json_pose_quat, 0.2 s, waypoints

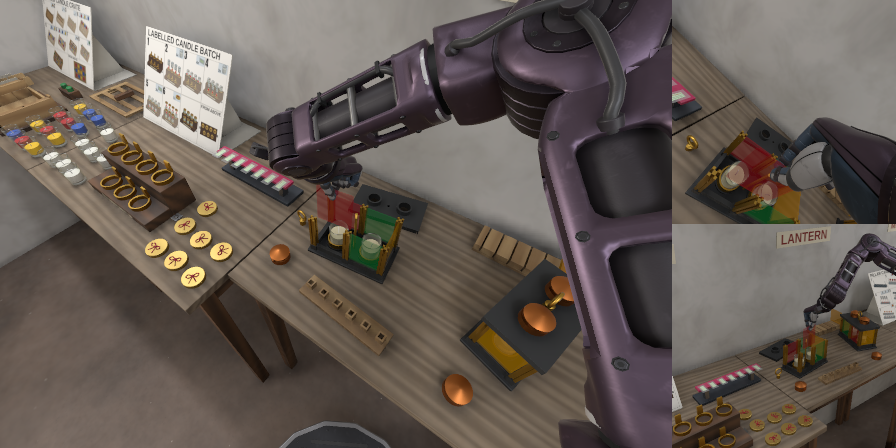R 525 37 210, 4 -2 -100, 87 -48 5, 0, tips 13 34 105, 14 45 106, 6 37 54, -9 35 48, -18 34 44. Base. Head 4 50. Camera 128 6 591, 64 4 -76, 7 -100 0
{"arm": {"position": [0.525, 0.037, 0.210], "rotation": [0.021, 0.862, 0.507, 0.012], "gripper": 0.000, "thumb": [0.013, 0.034, 0.105], "index": [0.014, 0.045, 0.106], "middle": [0.006, 0.037, 0.054], "ring": [-0.009, 0.035, 0.048], "little": [-0.018, 0.034, 0.044]}, "base": [0.000, 0.000, 0.000], "head": [0.069, 0.869]}

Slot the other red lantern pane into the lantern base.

{"arm": {"position": [0.525, 0.047, 0.201], "rotation": [0.021, 0.864, 0.504, 0.014], "thumb": [0.014, 0.042, 0.102], "index": [0.015, 0.037, 0.103], "ring": [-0.009, 0.036, 0.048]}}
